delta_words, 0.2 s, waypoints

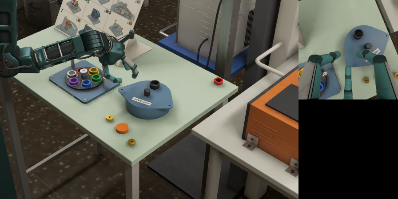R -67 991 1427, 43 89 17, -2 19 -98, 47, tips 0 -31 152, 28 16 153, -27 16 152. Base. Camera 1979, 1 61 79, 100 -1 0

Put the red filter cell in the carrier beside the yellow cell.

R right 25 up 1 near 8 tipaway 5 cw 6 tipright 3 open 1t500500501i500500500m500500500 B500500500
